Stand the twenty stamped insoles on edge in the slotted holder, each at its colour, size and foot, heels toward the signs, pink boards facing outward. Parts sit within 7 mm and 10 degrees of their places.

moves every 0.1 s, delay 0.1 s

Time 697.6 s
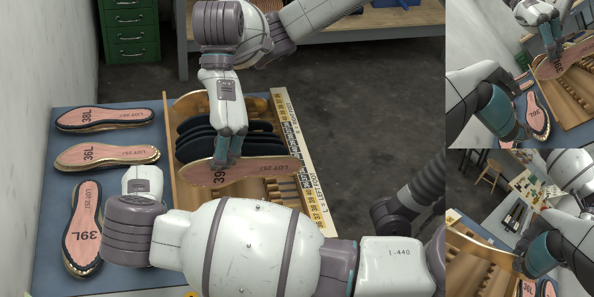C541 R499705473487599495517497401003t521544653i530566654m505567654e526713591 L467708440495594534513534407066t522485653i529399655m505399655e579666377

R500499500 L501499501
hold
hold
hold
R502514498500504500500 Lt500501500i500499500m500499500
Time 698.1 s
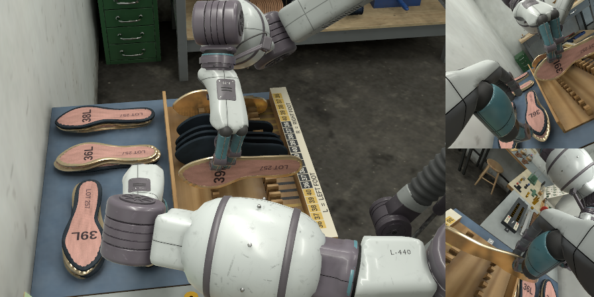C541 R499705473487599495517497401003t521544653i530566654m505567654e526713591 L468708440495594534513534407066t522485653i529399655m505399655e579666377

R503528496501508500500 Lt500502500i500497500m500497500
R503535497 Lt500502500
R500530498500502500500
R500526500
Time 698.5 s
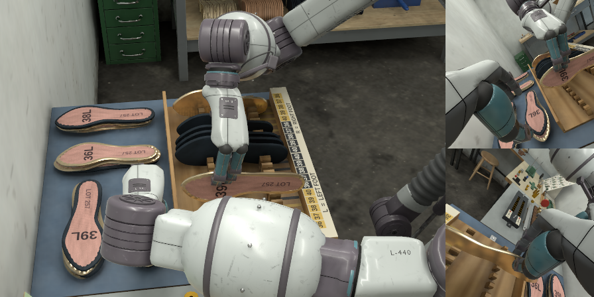C541 R500715472487599497509498400003t521543653i530566654m505567654e530717592 L468708440495594534513534407070t522487653i530396655m505396655e579666377

R500520500
R500514500500499500500
R500512500
R500512500500499500500
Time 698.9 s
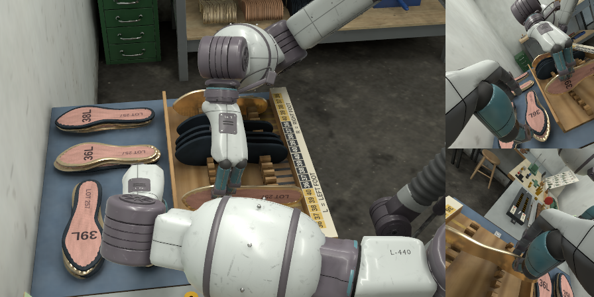C541 R500723472487599497510498401003t521543653i530566654m505567654e533721594 L468708440495594534513534407071t522487653i530396655m505396655e579666377

R500513500
R500514501500499500500
R500513501
R500508500
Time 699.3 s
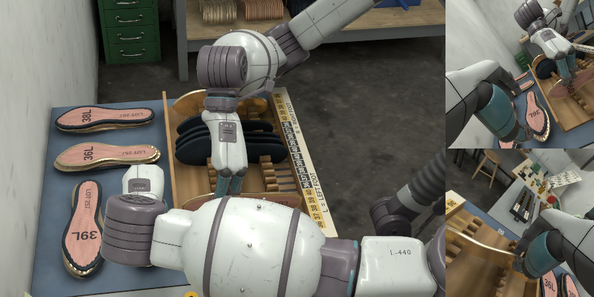C541 R500729472487599496511498401003t521543653i530566654m505567654e535722595 L468708440495594534513534407071t522487653i530396655m505396655e579666377

hold
hold
hold
Rt501508498i500494498m501498499 Lt500503500i500498500m500498500
Rt500501500i500499500m500499500 L500500500500500501500
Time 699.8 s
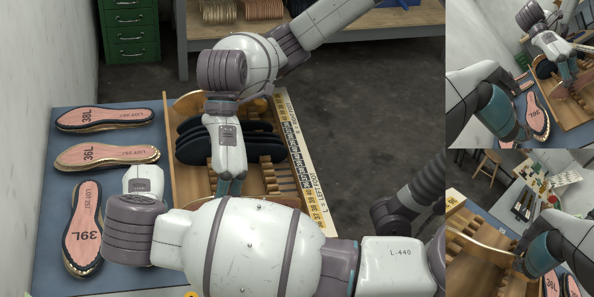C541 R500730472487599496512498401003t521543653i530566654m505567654e536723595 L468708440495594534513534407071t522487653i530396655m505396655e579666377

Rt500499500i500501500m500501500 Lt500502500
L499501501500499500500
Rt500500499i500501500m500501500 L493503507499493498500
Rt500499500i500501500m500502500 L487505514498486497500
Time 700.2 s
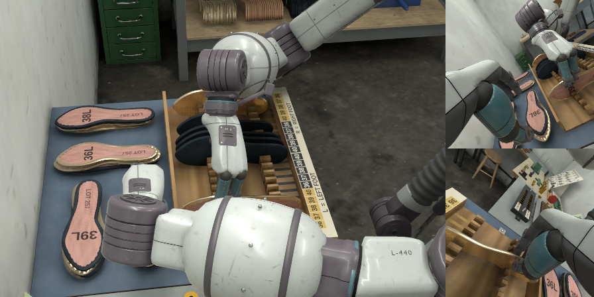C541 R500730472487599496512498401007t521541653i530568655m505569654e536723595 L467708440494594534514534407075t522490653i530394655m505394655e579666377

Rt500495500i500505500m500505500 L484505518498482497500
R500498500t501492500i500512499m500510500 L484506519497481497500
R500484500t501490500i500514500m500512500 L484506519497480497500e500493498
R500469501t500490500i500513500m500512500 L483505519497480498500e498491499
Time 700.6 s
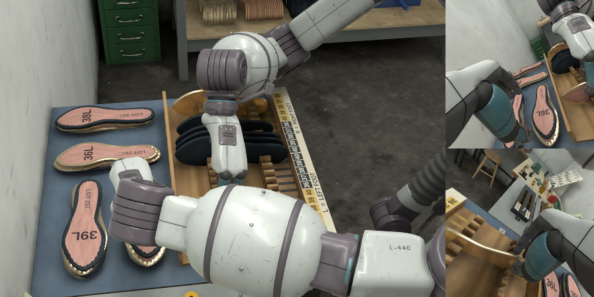C541 R500729472487599496511498401020t521535653i530576654m505576654e535723595 L460711447492596529539529413075t522490653i530394655m505394655e579666377

R496457504499500500500t500494500 L483505518497481498500e496491500
R492456510498500499500t500498500 L484506519497481498500e494491501
R480465523496500498500t500501500 L484507519497481498500
R470478535494499497500 L483505520497481498500
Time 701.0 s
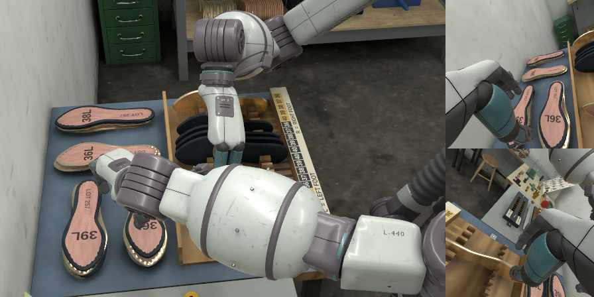C541 R498712474488599494512496401037t521528653i530586654m505586654e530717594 L453713454490597522562524425075t522490653i530394655m505394655e577663377

R463488543493499497500 L482506520497481498500
R462491545492499497500 L482505521497481498500
R462492544492499496500 L483505519497481498500
R463492543493499496500 L483505519497481498500e479492513
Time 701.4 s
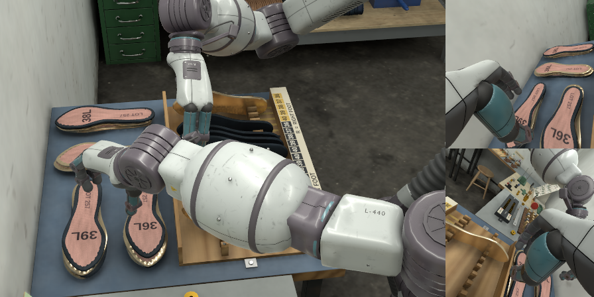C541 R482707491492598484513485402036t521529653i530586654m505586654e529715605 L446716462489598515581518444075t522490653i530394655m505394655e571659379

R463491543493499497500 L483506519497481497500e477494516
R463491543493499497500 L482506520497481497500
R462492543493500497500 L482506519496480497500
R462492543493500497500 L482506519496480498500
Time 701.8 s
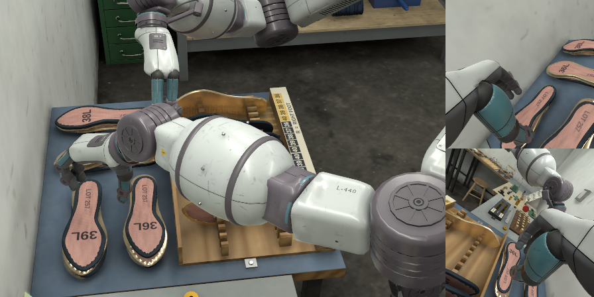C541 R467703507498596473513473405036t521530653i530586654m505586654e530712614 L439718469491599509594512467075t522490653i530394655m505394655e562657385

R463492543493499497500 L482506519496481498500
R463492543493499497500 L483508519496481498500
R463492543493499497500 L483514519496481498500
R465492541493499497500 L484521517497483498500e474508532
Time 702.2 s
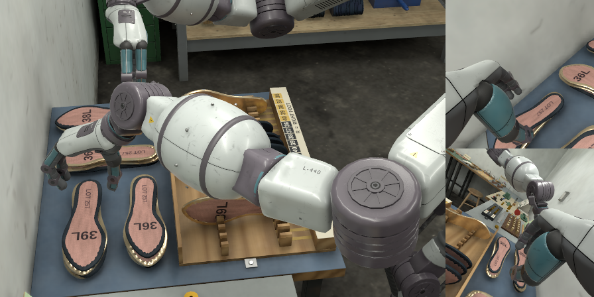C541 R451699524503593463513463408036t521530653i530586654m505586654e528708619 L432721476493600503600507493075t522490653i530394655m505394655e551660396

R478495526496500498500 L489530512498488498500e482511524
R492498509 L494532505e492514515
L500525500499498500500e498512506
hold
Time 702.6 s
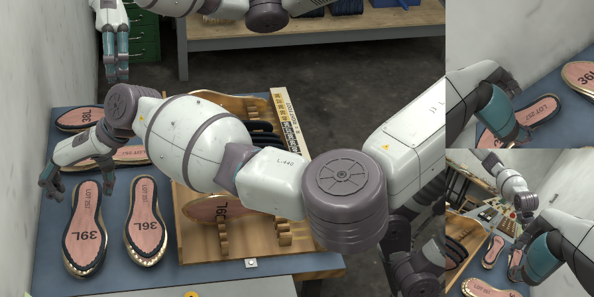C541 R443698533506590458512457410036t521530653i530586654m505586654e526704620 L428733481496600500600504507075t522490653i530394655m505394655e543665405

hold
hold
hold
L500501500
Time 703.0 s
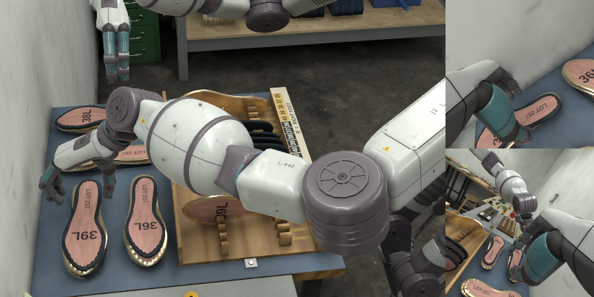C541 R443697533506591458512458410036t521530653i530586654m505586654e526704620 L428734480495600499600505507075t522490653i530394655m505394655e543666405

R500501499 L500501500
R500501500 L500501500
hold
hold
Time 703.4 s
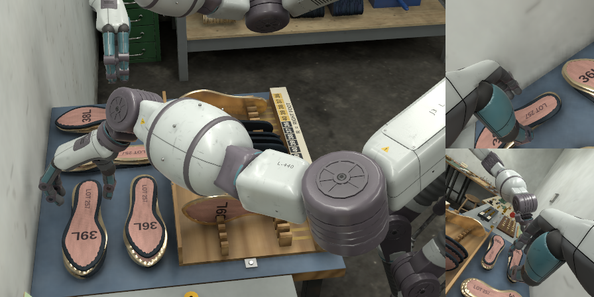C541 R443698533506591458512458410036t521530653i530586654m505586654e526704620 L428734480495600500600505507075t522490653i530394655m505394655e543666406

hold
hold
L499512501t500497500i500503500m500504500
L498522503t500495500i500505500m500505500
L499524503499501499500i500505500m500505500
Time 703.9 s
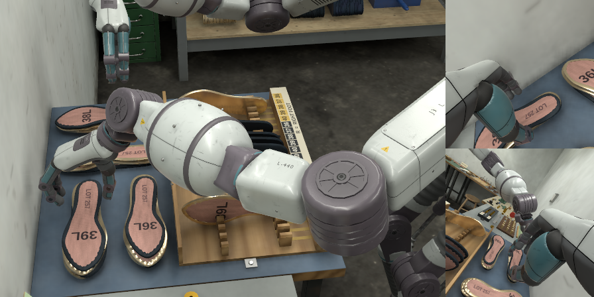C541 R443698533506591458512458410036t521530653i530586654m505586654e526704620 L427735480495600500600505508074t522489653i530395655m505395655e543666406

R499500500 L498514501t500496500i500505500m500505500
L500507500500500500500t500496500i500505500m500505500
Li500505500m500505500
Lt500496500i500505500m500505500
